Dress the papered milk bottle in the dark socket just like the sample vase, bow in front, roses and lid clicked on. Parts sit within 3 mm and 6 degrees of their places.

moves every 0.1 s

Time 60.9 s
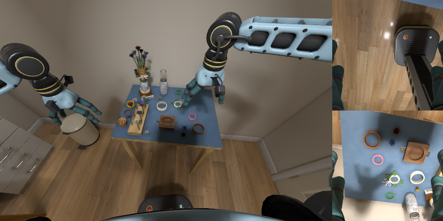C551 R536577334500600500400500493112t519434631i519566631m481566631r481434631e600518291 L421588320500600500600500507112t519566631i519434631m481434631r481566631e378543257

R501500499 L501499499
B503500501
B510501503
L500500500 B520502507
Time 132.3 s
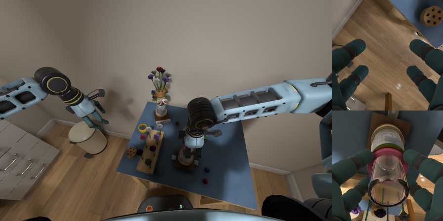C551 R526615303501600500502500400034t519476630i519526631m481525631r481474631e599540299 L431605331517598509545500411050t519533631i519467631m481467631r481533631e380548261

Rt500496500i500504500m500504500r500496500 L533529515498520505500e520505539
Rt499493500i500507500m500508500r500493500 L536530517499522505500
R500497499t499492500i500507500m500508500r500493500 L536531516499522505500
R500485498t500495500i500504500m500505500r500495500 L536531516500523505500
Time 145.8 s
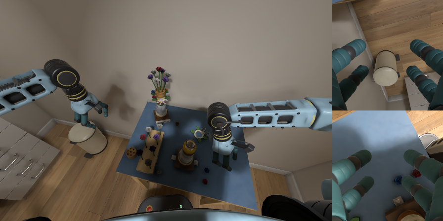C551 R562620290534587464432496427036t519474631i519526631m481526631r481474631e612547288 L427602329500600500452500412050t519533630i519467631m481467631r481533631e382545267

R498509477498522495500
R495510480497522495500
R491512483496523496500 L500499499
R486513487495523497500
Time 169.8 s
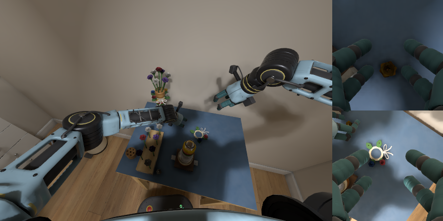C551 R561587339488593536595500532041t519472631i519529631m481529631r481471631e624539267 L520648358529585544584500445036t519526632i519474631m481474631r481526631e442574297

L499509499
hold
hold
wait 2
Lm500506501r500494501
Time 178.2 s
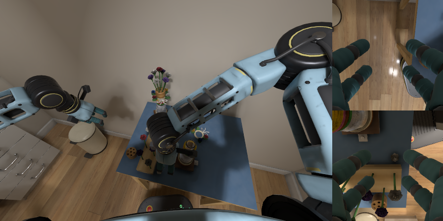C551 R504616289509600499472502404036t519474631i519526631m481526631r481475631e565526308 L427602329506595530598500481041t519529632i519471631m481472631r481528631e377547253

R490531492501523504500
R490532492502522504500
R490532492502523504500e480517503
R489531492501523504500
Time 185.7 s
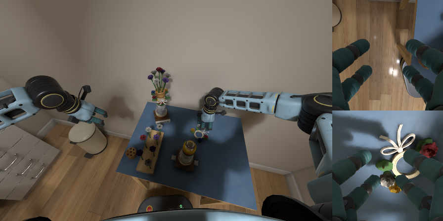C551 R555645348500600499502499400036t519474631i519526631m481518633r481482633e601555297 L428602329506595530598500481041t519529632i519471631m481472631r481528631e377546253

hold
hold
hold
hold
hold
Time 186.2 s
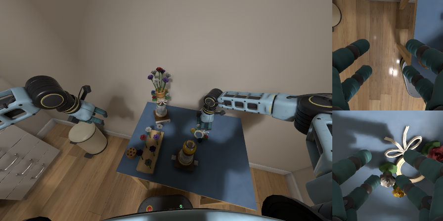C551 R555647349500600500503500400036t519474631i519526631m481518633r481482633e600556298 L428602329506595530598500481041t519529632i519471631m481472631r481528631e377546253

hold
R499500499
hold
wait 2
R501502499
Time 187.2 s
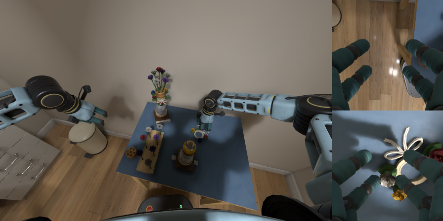C551 R555648349500600500503500400036t519474631i519526631m481518633r481482633e600557298 L428602329506595530598500481041t519529632i519471631m481472631r481528631e377546253

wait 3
Rm500493498r500507498
Rm500498499r500502499
Rt500499500i500501500m500501500r500499500
Rt500496500i500504500m500503500r500497500
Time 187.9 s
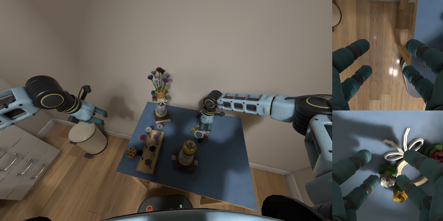C551 R555649349500600500503500400037t519473631i519526631m481519634r481481633e600557298 L428602329506595530598500481041t519529632i519471631m481472631r481528631e377546253

Rt500494500i500506500m500505500r500495500
Rt500496500i500504500m500514498r500487498
Rt500501500i500499500m500510498r500490498
Ri500498500m500505498r500495498
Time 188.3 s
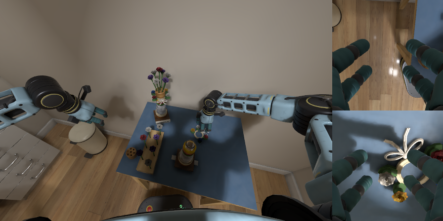C551 R555649349500600500503500400044t519470632i519530631m481530632r481471632e600557298 L428602329506595530598500481041t519529632i519471631m481472631r481528631e377546253

hold
hold
R500493499m500499500r500501500
R500486499
R500482499
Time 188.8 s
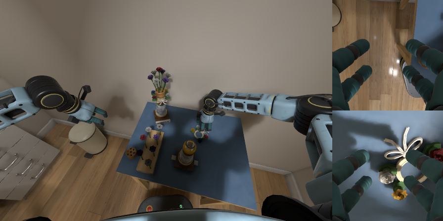C551 R555647349500600500503500400041t519471632i519529631m481529631r481471631e600557298 L428602329506595530598500481041t519529632i519471631m481472631r481528631e377546253

R500483499
R500489499
hold
hold
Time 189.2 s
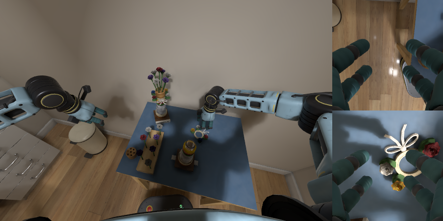C551 R555643349500600500503500400041t519471632i519529631m481529632r481472631e601555297 L428602329506595530598500481041t519529632i519471631m481472631r481528631e377546253

hold
R505496490500502495500t500506500i500495500m500494500r500506500
R510494480500503490500
R516493469500505485500t500506500i500495500m500494500r500506500
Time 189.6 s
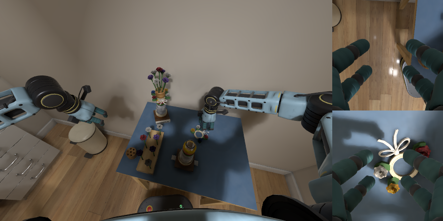C551 R557641345507600500501500400032t519476632i519525631m481524631r481476631e602554296 L428602329506595530598500481041t519529632i519471631m481472631r481528631e377546253

R518494464500505483500t500506500i500495500m500494500r500506500e504490498
R515496466500505485500t500506500i500495500m500494500r500506500
R510497473499504488500t500506500i500495500m500494500r500506500
R506499483499503492500t500506500i500495500m500494500r500506500
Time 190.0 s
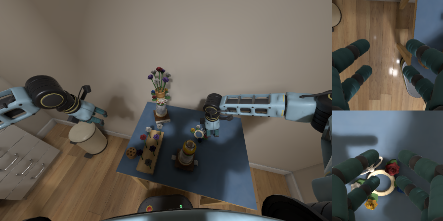C551 R562640334524597499495500400020t519484632i519519631m481517631r481483631e604551295 L428602329506595530598500481041t519529632i519471631m481472631r481528631e377546253

Rt500506500i500495500m500494500r500506500
Rt500506500i500495500m500494500r500506500
Rt500506500i500495500m500494500r500506500
R500499499t500506500i500495500m500494500r500506500
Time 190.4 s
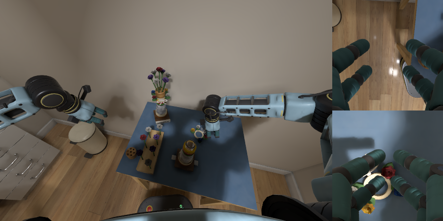C551 R562640333526597499494500400007t519491632i519514631m481511632r481490631e604550296 L428602329506595530598500481041t519529632i519471631m481472631r481528631e377546253

R500501499t500506500i500495500m500494500r500506500
R500509499i500495500m500494500r500505500
R500518499i500495500
R500520499500499501500i500494500m500497499
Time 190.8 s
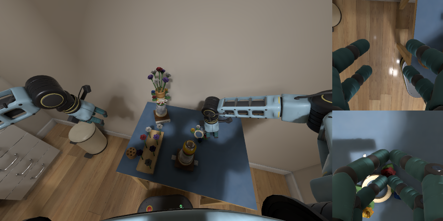C551 R562644333526597498494500400000t519495632i519509632m481507632r481493632e603552296 L428602329506595530598500481041t519529632i519471631m481472631r481528631e377546253

R500517499t500502499i500497499m500495498r500505498
R500513499i500497498
R501512499
Rt500503498i500496498m500495498r500507497
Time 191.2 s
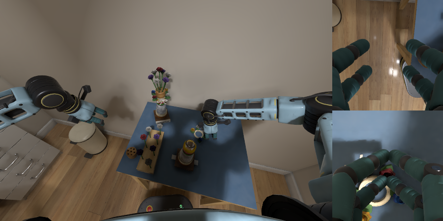C551 R562647334525597499495500400000t519495632i519509631m481505631r481492632e603554298 L428602329506595530598500481041t519529632i519471631m481472631r481528631e377547254

R502511500t500504498i500495498m500494498r500508497
Ri500494498r500509497
R502510499 L502500501
hold
R502508499
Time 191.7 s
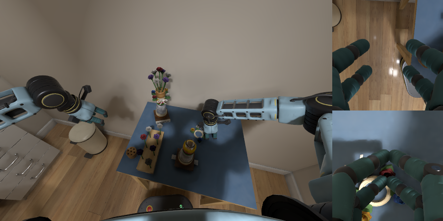C551 R562647334524597499495500400000t519496631i519508631m481505630r481493632e603554298 L428602330506595530598500481041t519529632i519471631m481472631r481528631e377547254

R501500499i500495498r500508497
R499492498
R491489494t500503499
R481489489i500496498m500494498
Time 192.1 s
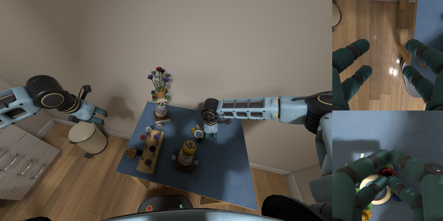C551 R561645332525597498495500400000t519496631i519508631m481505631r481493632e603553296 L428602329506595530598500481041t519529632i519471631m481472631r481528631e376546253

R477495486m500495498r500507497
R479501487t500502498r500506497
R487508492
R494512496
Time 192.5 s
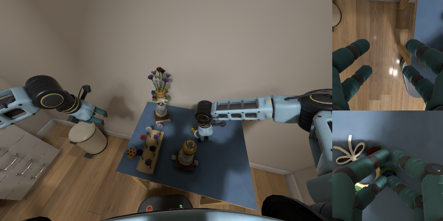C551 R554644329525597499495500400000t519495631i519508631m481505631r481493632e600554299 L428602329506595530598500481041t519529632i519471631m481472631r481528631e377546253

R499513499
R501512499t500504499e493504504
hold
R502510500
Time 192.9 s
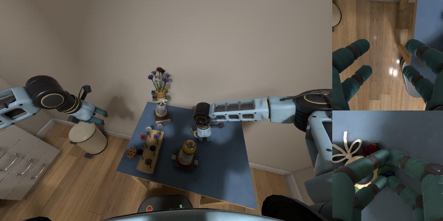C551 R553647329525597499495500400000t519496631i519508631m481505630r481492631e598555301 L428602329506595530598500481041t519529632i519471631m481472631r481528631e377547254

hold
Rr500506498
Ri500496498m500496499
R502508500
R502500500
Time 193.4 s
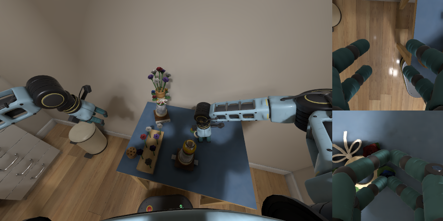C551 R553647329524597499495500400000t519496631i519509631m481505630r481493631e599554301 L428602330506595530598500481041t519529632i519471631m481472631r481528631e377547254

R501492502i500496498m500496499
R496489509
R490489517t500501499m500496498
R483493528i500496498
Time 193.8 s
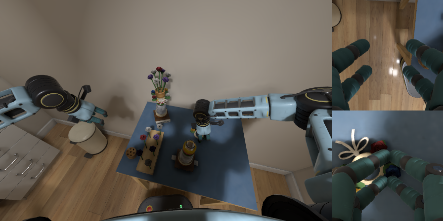C551 R552644331525597498495500400000t519496631i519509631m481506631r481493631e597553300 L428602329506595530598500481041t519529632i519471631m481472631r481528631e376546253

R479497535r500505498
R481502532i500497499
R486505522i500497499
R494509510
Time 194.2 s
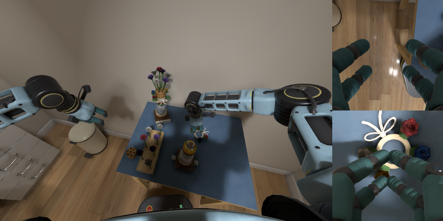C551 R545644342526597498495499400000t519495631i519509630m481506630r481493631e588555305 L428602329506595530598500481041t519529632i519471631m481472631r481528631e377546253

R499511503
R501512500m500497499r500504498
R501512499m500497498
hold
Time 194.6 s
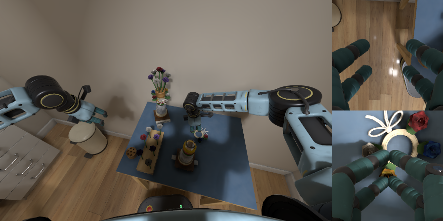C551 R544646344525597499495500400000t519495631i519509630m481507631r481495630e586557306 L428602329506595530598500481041t519529632i519471631m481472631r481528631e377546253

R502510498t500503499
R502509498499500499500
hold
Rr500501500
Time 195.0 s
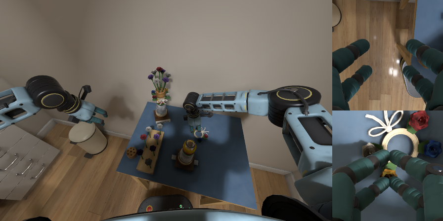C551 R544647345525597499495501400000t519496631i519509630m481508630r481495629e586557307 L428602329506595530598500481041t519529632i519471631m481472631r481528631e377547254

hold
R503511498
R503513498
R503514498
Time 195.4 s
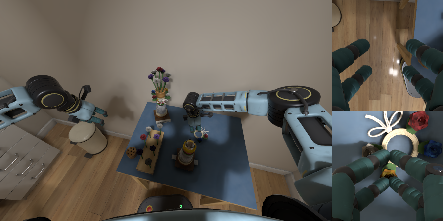C551 R544647345525597499495501400000t519496631i519509630m481508630r481495628e586558307 L428602330506595530598500481041t519529632i519471631m481472631r481528631e377547254

hold
hold
hold
hold
R503504498
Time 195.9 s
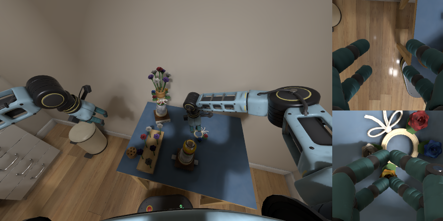C551 R544647345524597499495501400000t519496631i519509630m481508629r481495628e586558307 L428602330506595530598500481041t519529632i519471631m481472631r481528631e377547255

R503495498
R506490500
R510487503t500501499m500496499
R518489508
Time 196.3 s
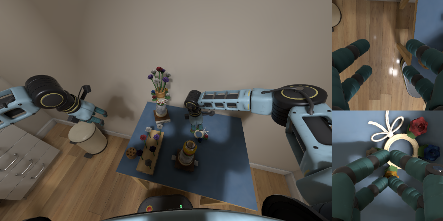C551 R546644344525597498495500400000t519495630i519509630m481507630r481494630e587556305 L428602329506595530598500481041t519529632i519471631m481472631r481528631e377546252

R523494512
R522502512
R516507509
R508510504
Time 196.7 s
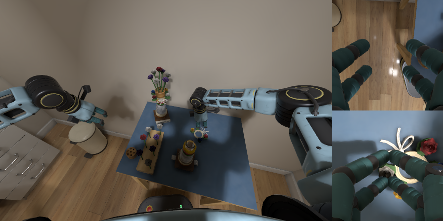C551 R553645349525597498495499400000t519495630i519509630m481507630r481494630e589556304 L428602329506595530598500481041t519529632i519471631m481472631r481528631e377546253

R504510501
R501510499
R500510499t500503499
R501513499
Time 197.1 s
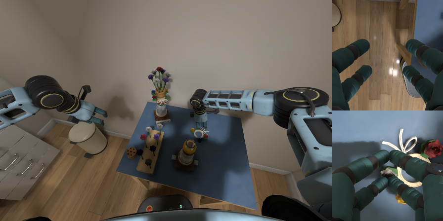C551 R553647350525597499495500400000t519495630i519509630m481507630r481493629e589557305 L428602329506595530598500481041t519529632i519471631m481472631r481528631e377546254

R501514499
R502514499m500496499
Rm500495499r500504500
hold
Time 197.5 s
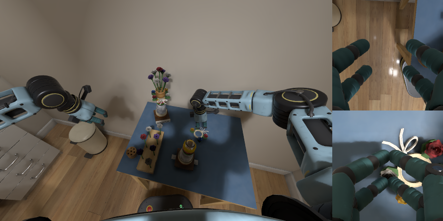C551 R553647351524597499495501400000t519496630i519509630m481507629r481493629e589558306 L428602330506595530598500481041t519529632i519471631m481472631r481528631e377547255

hold
R502502499
R502491499r500504500e501491501
R501481499
R501475498t500501499m500495499r500504499
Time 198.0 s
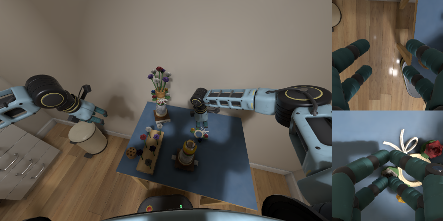C551 R553644349525597498495500400000t519496630i519509630m481507630r481494630e590555304 L428602329506595530598500481041t519529632i519471631m481472631r481528631e377546253

R500479496
hold
hold
hold
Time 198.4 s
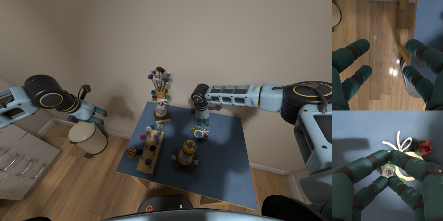C551 R553639349526597499495500400000t519495630i519508630m481506631r481494630e591552304 L428601329506595530598500481041t519529632i519471631m481472631r481528631e377546253

hold
Rm500496498
hold
hold
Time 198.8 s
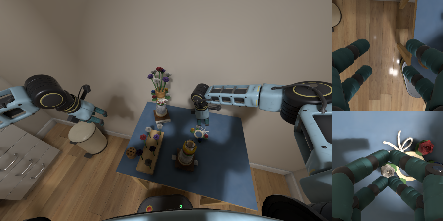C551 R553639349526597498495500400000t519495630i519508630m481506631r481494630e591552304 L428602329506595530598500481041t519529632i519471631m481472631r481528631e377546253

hold
R501500499
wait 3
Rt500497502i500502501m500502501r500498501
R500499499t500475506i500524506m500525506r500474506
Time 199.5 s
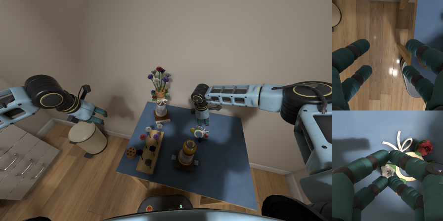C551 R554639349526597498495500400000t519494631i519509631m481507631r481493630e591552304 L428602329506595530598500481041t519529632i519471631m481472631r481528631e377546253

Rt500450504i500545504m500552504r500448504
Rt500449499i500553499m500556499r500444499
R501499499t500464495r500461495
Ri500520495m500519494
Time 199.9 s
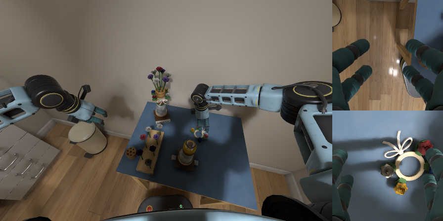C551 R553639349526597498495500400101t519441633i519558634m481560634r481440634e591552304 L428602329506595530598500481041t519529632i519471631m481472631r481528631e377546253

Rm500506497
Rr500498498
R500500499500499500500m500500499r500500499
R500499499499495501500
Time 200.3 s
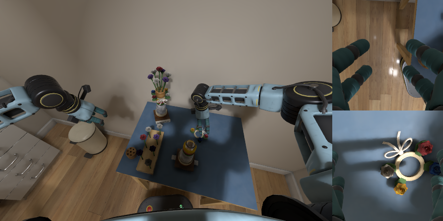C551 R554639349526597498495500400112t519435632i519565631m481566631r481434631e591552304 L428602329506595530598500481041t519529632i519471631m481472631r481528631e377546253

R500499498497490501500
R500499498496483501500
R500499497495477502500t499500500i500499500m500499500r500501500
R500499497493471503500e502496499
